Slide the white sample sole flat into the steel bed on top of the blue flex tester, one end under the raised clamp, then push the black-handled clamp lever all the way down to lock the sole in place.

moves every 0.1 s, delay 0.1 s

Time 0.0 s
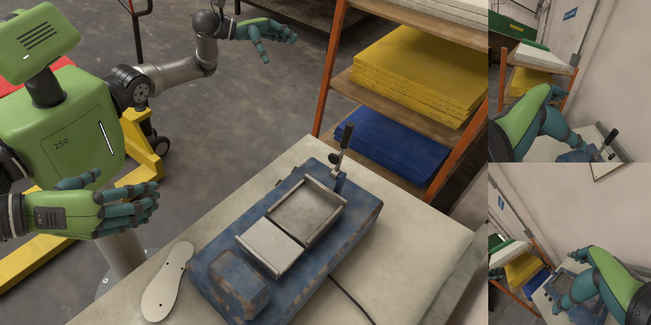C548 R449607337541544580591488460096t515488623i521606624m504606625r487607622l472604602e361660290 L524624472569546444430524433096t515512623i521394624m504394625r487393622l472396602e461676535

hold
R499507501499500500500
R498517502498500501500
R498528502496500502500
R497538503494499503500
R496545505493499503500
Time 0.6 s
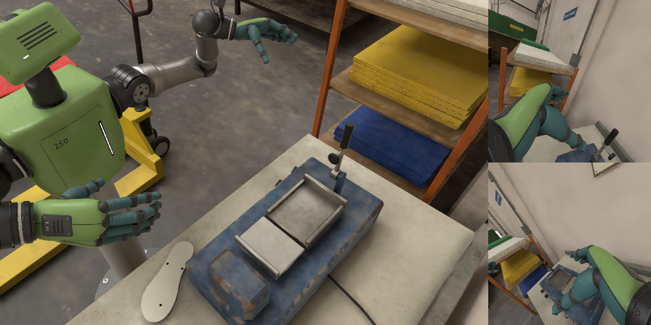C548 R448616337540549578591488460096t515488623i521606624m504606625r487607622l472604602e358663290 L524624472569546444430524433096t515512623i521394624m504394625r487393622l472396602e461676535

R495550505493500503500
R495552505493500503500
R495551505493499504500
R495551505493499504500
R495550505492499503500
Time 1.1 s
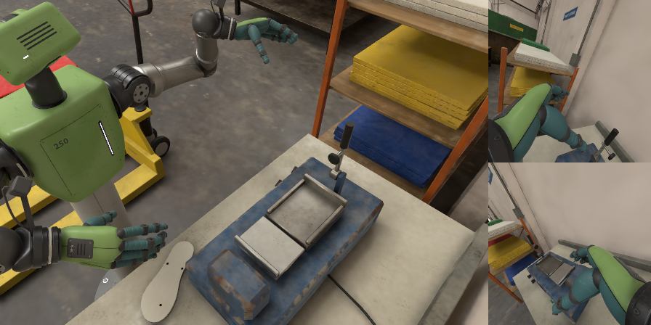C548 R445644340536561571592489463096t515488623i521606624m504606625r487607622l472604602e346673291 L524624472569546444430524433096t515512623i521394624m504394625r487393622l472396602e461676535

R495551506492499503500
R496552506493500504500
R496552505493500504500
R495551505492500503500
R495550505492499503500
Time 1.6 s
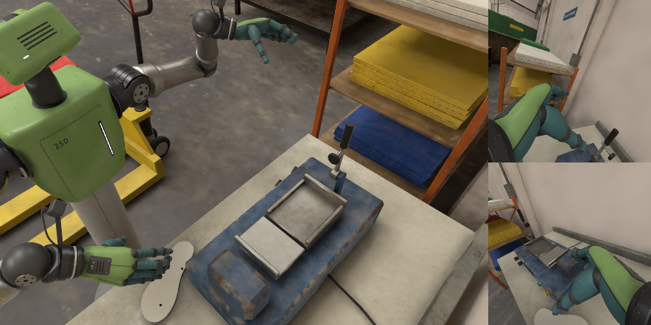C548 R443673342531572562593489465096t515488623i521606624m504606625r487607622l472604602e335681294 L524624472569546444430524433096t515512623i521394624m504394625r487393622l472396602e461676535

R495551505493499504500
R496551505493500504500
R495551506492500503500e491510506
R495551506492499503500
R495551505493499504500
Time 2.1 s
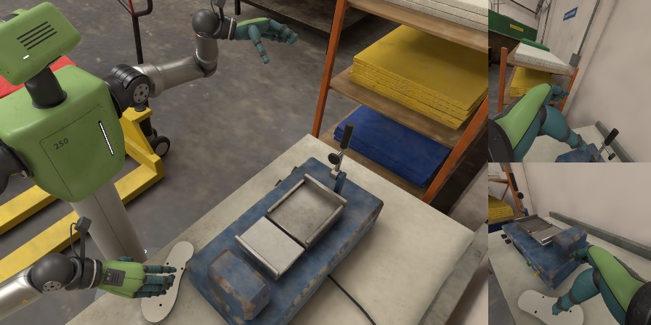C548 R440701345526582551594490468096t515488623i521606624m504606625r487607622l472604602e328687298 L524624472569546444430524433096t515512623i521394624m504394625r487393622l472396602e461676535

R496549505493500504500
R496546505493500503500
R497537504494500502500
R497528503496500502500
R498517502
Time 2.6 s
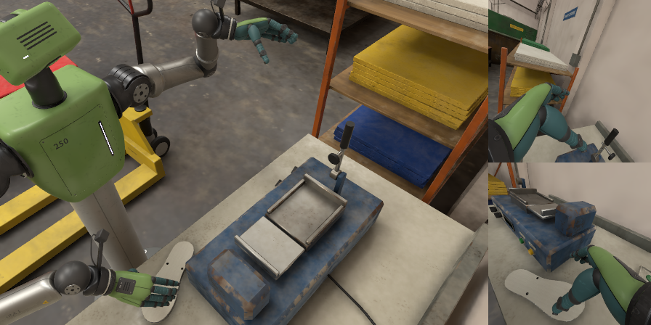C548 R438725347521589541595492469096t515488623i521606624m504606625r487607622l472604602e325695302 L524624472569546444430524433096t515512623i521394624m504394625r487393622l472396602e461676535

R499507501
R500501500499500500500
hold
hold
R501504503
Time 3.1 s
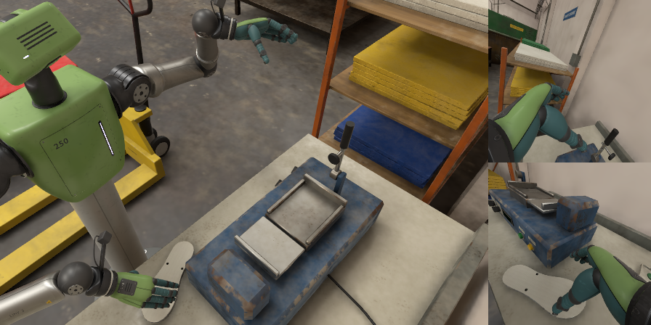C548 R437729347520590540595492469096t515488623i521606624m504606625r487607622l472604602e325697304 L524624472569546444430524433096t515512623i521394624m504394625r487393622l472396602e461676535

R502511508
R503519514
R503526518500499500500
R503530519
R503531518
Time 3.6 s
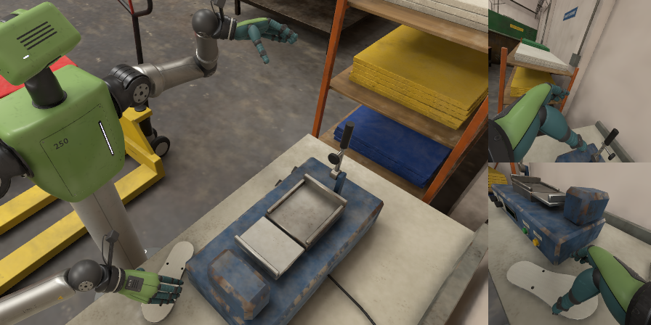C548 R439738354520590540595492470096t515488623i521606624m504606625r487607622l472604602e327703307 L524624472569546444430524433096t515512623i521394624m504394625r487393622l472396602e461676535

R502529513
R501526507
R500521504500499500500
R500516502
R500509500
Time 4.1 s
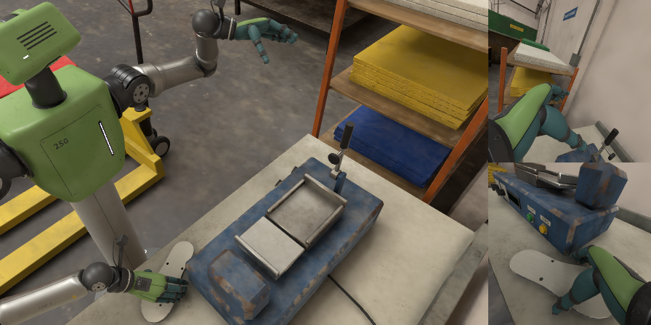C548 R439752359519590540595492471096t515488623i521606624m504606625r487607622l472604602e327711314 L524624472569546444430524433096t515512623i521394624m504394625r487393622l472396602e461676535

hold
hold
R500500500
R500498500r498499501
R500498500r498498501
hold
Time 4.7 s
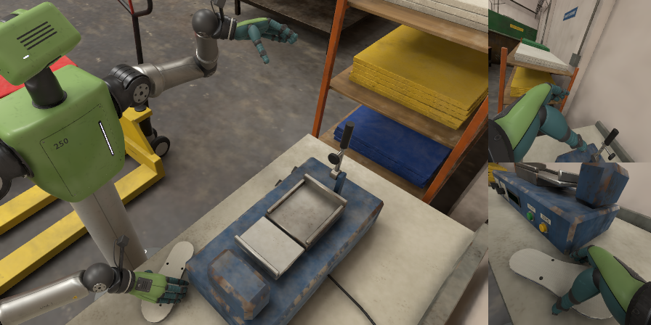C548 R440752359519590540595492471096t515488623i521606624m504606625r488607622l472604602e327712314 L524624472569546444430524433096t515512623i521394624m504394625r487393622l472396602e461676535

hold
Rr500499500
Rt501504501i500503499m500494501r500502499l500496502
Rt501503501i501498501m500493501r501499500l498494503
Rt502509502i501496501m499493501r500494502l498494503
R500499500t502510502m499493501r499493502l499494503
Ri500495501m500493500r498493502l500494502
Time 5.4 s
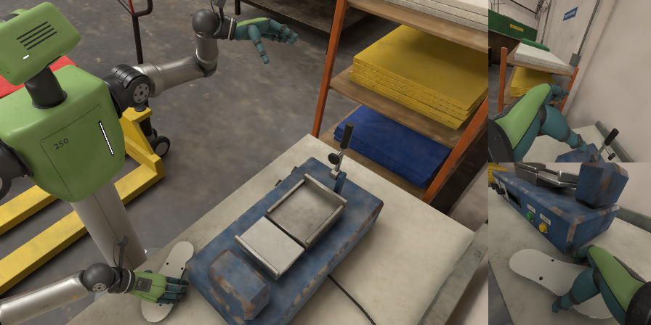C548 R440752359519590540595492471096t516492624i522604625m504600626r488606622l470599605e327711314 L524624472569546444430524433096t515512623i521394624m504394625r487393622l472396602e461676535

Rt501511501i500494501m500493500r497493501l500494502
Rt500514501i500493501m501493500r497493501
Rt499515502i500493501m501493500r497493501
Rt498513502i499494501r498493501
Rt497511501i499493501
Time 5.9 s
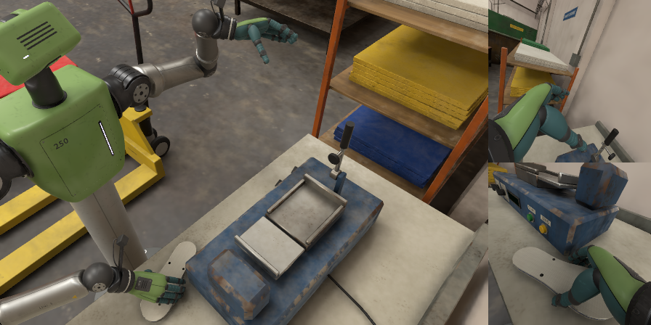C548 R440751359520590540595492471083t520498625i522596626m503596626r485600623l469595606e327711314 L524624472569546444430524433096t515512623i521394624m504394625r487393622l472396602e461676535

Ri499493501
hold
hold
R499492500e502495495
R498480500e502492492
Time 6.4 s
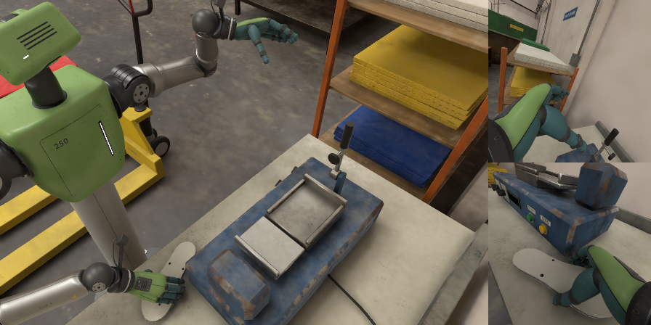C548 R440751359520590540595491471078t519500625i521592627m503594627r485598623l469594607e327711314 L524624472569546444430524433096t515512623i521394624m504394625r487393622l472396602e461676535

R497467500e502489490
R495458501i500498500e503488488
R499452502500501500500i500499500e511489488
R505450504500502500500
R511450505501503500500l500497501
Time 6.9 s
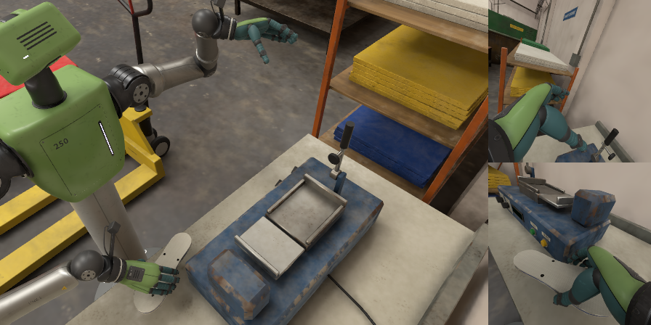C548 R438733359520590540595492470076t518501626i521590627m503594627r484594624l469594607e329706309 L524624472569546444430524433096t515512623i521394624m504394625r487393622l472396602e461676535

R516452506501503500500
R519453506500503500500
R522452506500503500500
R522454506500503500500
R523454506500504500500 L501501500
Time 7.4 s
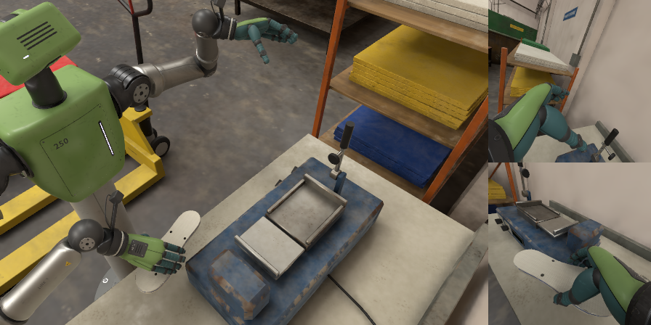C548 R446709362522589539593492465075t518502626i521590627m503593627r484594624l469593607e351704306 L524624472569546444430524433096t515512623i521394624m504394625r487393622l472396602e461675535

R525455506500504500500e555479500 L505504499499504500500
R527456507500504500500 L510508497497507501500
R530459508500504500500 L515512495495511501500
R534464509500504500500 L520515493495514501500
R540470511500505500500 L523517493494516501500
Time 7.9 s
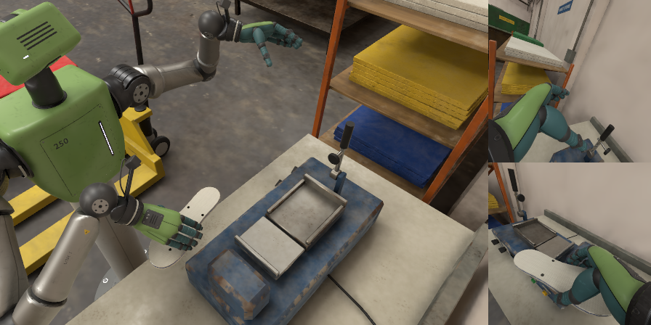C548 R461682366525590537590492458074t518502626i521590627m504593627r484594624l469593607e381694307 L528627471563544436423521439096t515512623i521394624m504394625r487393622l472396602e460681534

R544477512500505499500 L524518492493516501500
R546486513500504499500e536480518 L524519492493517501500
R548493513500504499500e530474513 L524519491494517501500
R549501513500504500500e527478515 L525518492494516501500
R549507512500504499500e525488521 L525518492493517502500
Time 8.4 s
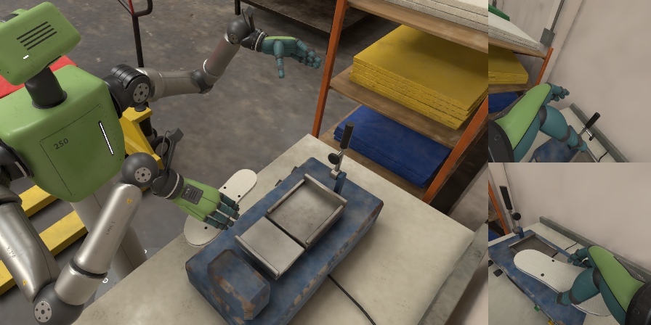C548 R485671373528590535587493451074t518503626i521590627m504593627r484594624l469593607e403680316 L540637465538537415408513464096t515512623i521394624m504394625r487393622l472396602e458691530

R548513513500504499500e523495525 L525519491493517502500
R547518512500505499500e521498526 L525519491494516501500
R545522511500505499500 L525518491494516501500
R544526512500504499500e517495524 L526519491493517502500
R542530511500504499500e516485518 L526519491493517502500
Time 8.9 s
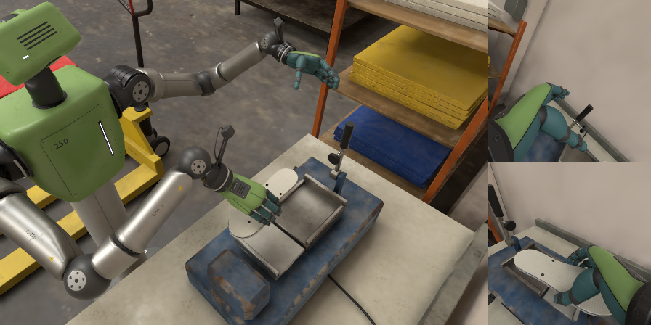C548 R511678380530590533583493444074t518503626i521590627m504593627r484594624l469592607e416676330 L552647460508526404400508494096t515512623i521394624m504394625r487393622l472396602e462691527

R539532510500504499500e515479516 L525519491494516501500
R534532508500504499500e514481517 L523518491495515501500
R529530506500503499500e512485518 L520516492495513501500
R522524504500503499500e510489516 L516512493496510501500
R514518503e507492512 L512509495497507500500
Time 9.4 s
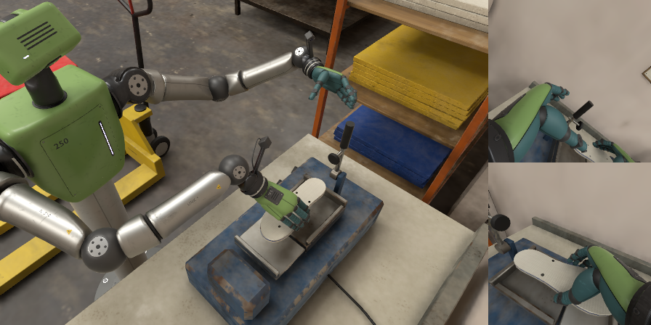C548 R532695385532590530579492439074t518503626i521590627m504593627r484594624l469592607e424667340 L564657455478515404403506523096t515512623i521394624m504394625r487393622l472396602e475689514

R506510502e503496506 L506504497498504500500
R502503500
hold
hold
R496508498e498498495
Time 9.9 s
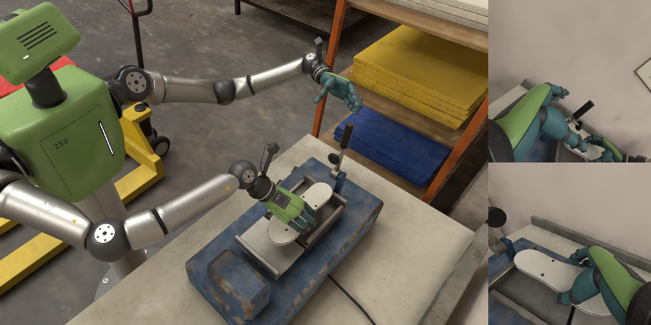C548 R536699386533589530578492437074t518503626i521590627m504593627r484594624l469592607e426665343 L567659453471512405405507530096t515512623i521394624m504394625r487393622l472396602e480688508

R492515497e496498489
R490518495e494503488
R490519496e494508489
R492518498
R495515501
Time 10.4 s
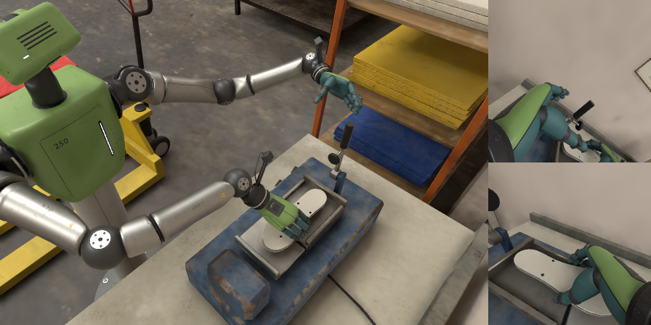C548 R532707384534589530578492437074t518503626i521590627m504593627r484594624l469592607e424666339 L567659453471512405405506530096t515512623i521394624m504394625r487393622l472396602e480688509

R500510504
R504506504
hold
R502503503i500498500m501496500r501501500l500498501
Rm501495500l500497501
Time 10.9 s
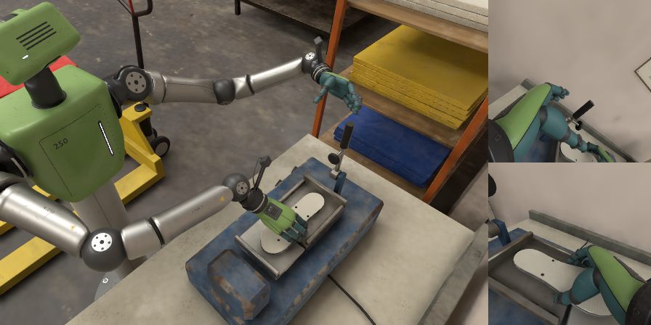C548 R531711385534590529577491437074t518503626i521590627m504593627r483593624l469592607e424668340 L567659453471512405405507530096t515512623i521394624m504394625r487393622l472396602e480688509

hold
Rt499505500m500496500
R500500501t500502500i500499500m500499500r499499500l501500500
R500499500t500499500i500501500m500501500l500501500
Ri500502500m500502500r499500500l501500500
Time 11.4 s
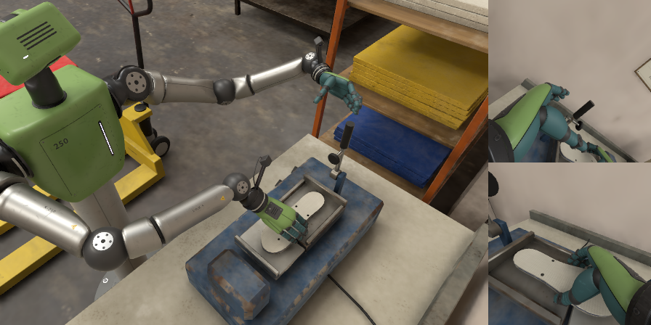C548 R532711386534590529577491437074t518502626i521590627m504592627r484595624l469591608e424668340 L567659453471512405405506530096t515512623i521394624m504394625r487393622l472396602e480688509

Rt500498500i500503500m500503500r499501500l501500500
R500499500t500498501i500503501m500503500r499502500l500501500
R500498500t499495500i500506500m500507500r500507500l500507498
R500489500t498494499i500506499m500507499r502509499l501509497
R500479500t498494499i500506499m500506499r504507499l502509495
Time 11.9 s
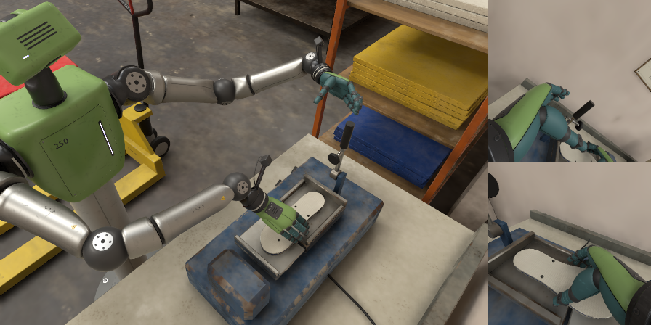C548 R532711386533589530578492437083t518498626i522595627m504597627r483597624l469594607e424668340 L567659453471512405405506530096t515512623i521394624m504394625r487393622l472396602e480688509

R500468500i499505499r504502498l502505497e502481497
R499460499t499497499e502474496
R495455493498499500500i500503499r501500499e498465489
R489457486497499500500t499499500l500502499e493465482
R479468476494499499500t499499500e486480473
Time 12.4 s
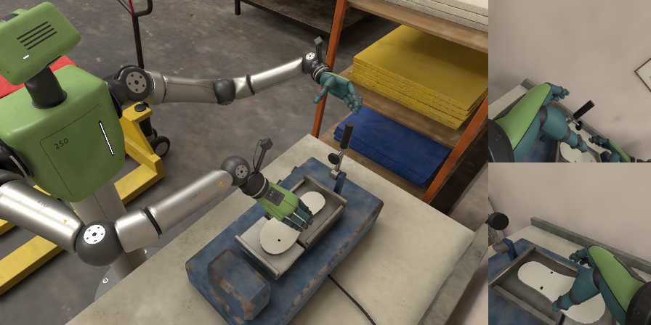C548 R531692385534590529578491438095t516492624i521600626m504602626r487603622l472600605e424656337 L567659453471512405405506530096t515512623i521394624m504394625r487393622l472396602e480688509

R472482467492499498500
R469492462492499498500
R468496461491499499500i500502499
R468499462491499499500e470494466
R467499461491499498500e468494467
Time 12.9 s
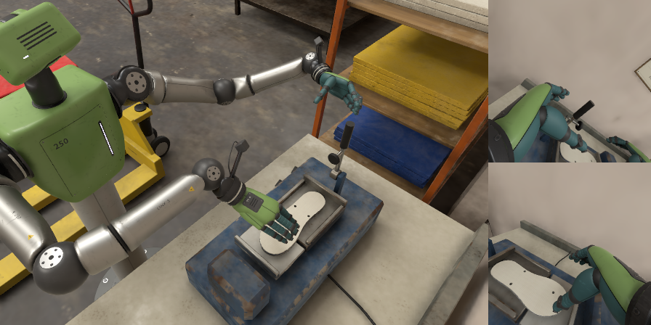C548 R518683369536592518578481441096t515491624i521601626m504602626r487603622l472602604e412650319 L567659453471512405405506530096t515512623i521394624m504394625r487393622l472396602e480688509

R467499461491499498500e466496469
R468499461490499499500e465496472
R468499461490499499500e464496474
R467499462491499499500e461497476
R467499461491499498500e459498478
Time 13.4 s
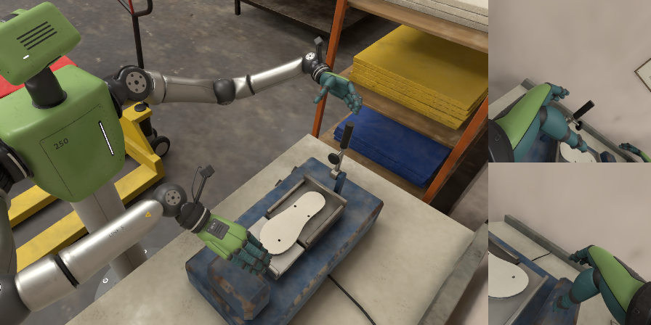C548 R500682347539592502578468447095t515491624i521598626m504602626r487603622l472602604e393648302 L567659453471512405405506530096t515512623i521394624m504394625r487393622l472396602e480688509

R468499461491499498500e458499480
R468499461491500499500e457499483
R468500463491500499500e457500485
R471500466492499498500e458501488
R474499469493499499500
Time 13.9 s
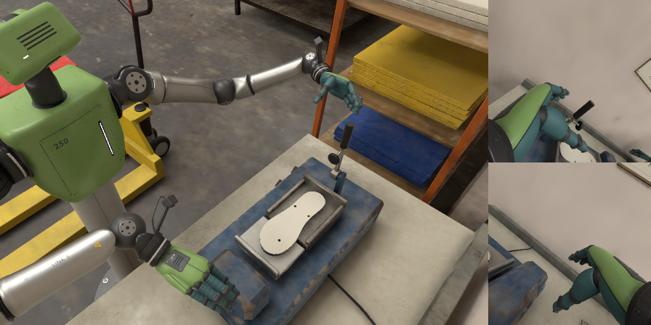C548 R482681325542590486577456454095t515491624i521598626m504602626r487603622l472602604e369647292 L567659453471512405405506530096t515512623i521394624m504394625r487393622l472396602e480688509

R481500477494500499500
R487500484496500499500
R493500492
hold
R501500500
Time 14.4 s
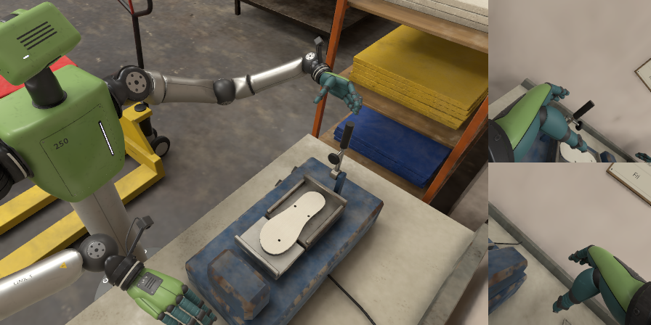C548 R471681311545586477577450460095t515491624i521598626m504602626r487603622l472602604e355649289 L567659453471512405405506530096t515512623i521394624m504394625r487393622l472396602e480688509

hold
hold
hold
Lt505497501i500497499m500499500
Lt534476501i501487494m500492499r500497499
Lt557446489i503478488m500478495r499488496l498496497
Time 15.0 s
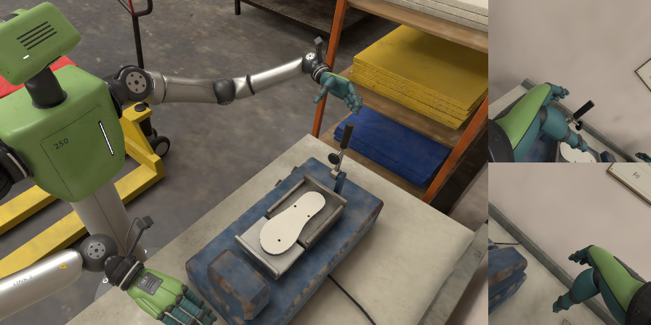C548 R471681311545587477577450460095t515491624i521598626m504602626r487603622l472602604e355649289 L567659453471512405405506530096t518510624i521393624m504393625r487393622l472396602e480688509

Lt554420469i505468477m500465486r497475488l494493495
Lt517411453i505474479m500468483r496472484l491487489
Lt486432460m500479486r497480486l490484486
Lt478462477i501494494m500489491r498489491l493488489
Lt487486491i500497496m501494494r499493493
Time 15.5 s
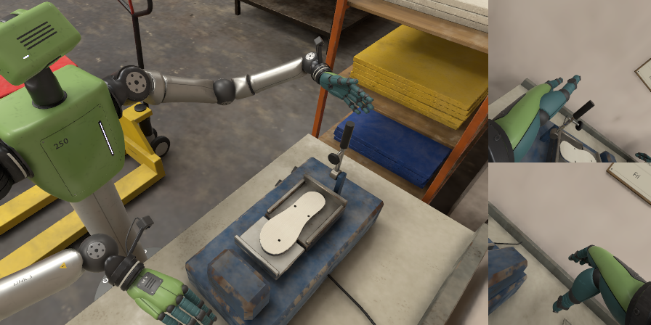C548 R471681311545587477577450460095t515491624i521598626m504602626r487603622l472602604e355649289 L567659453471512405405506530034t567405579i527360601m504353608r484362605l463383592e480688509

Lt493495497i500497496m501495495r499494493l499497497
L502500495t496498500l500500499
L505499486
L509498474t499500500
L513498463l499496495
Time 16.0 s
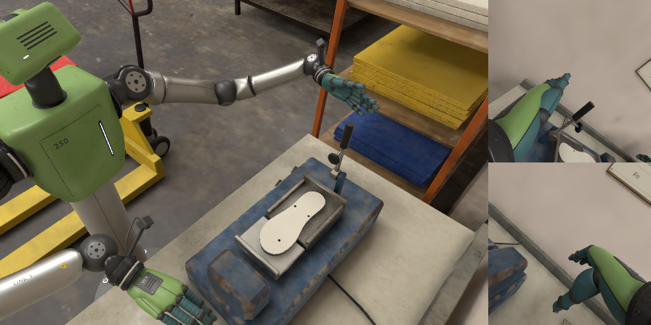C548 R471681311545587477577450460095t515491624i521598626m504602626r487603622l472602604e355649289 L568659450471512405405506530028t556396575i526360601m505347602r483355597l461381590e481688507

L513498457
L511497453
L506497453
L499498453
L491499457
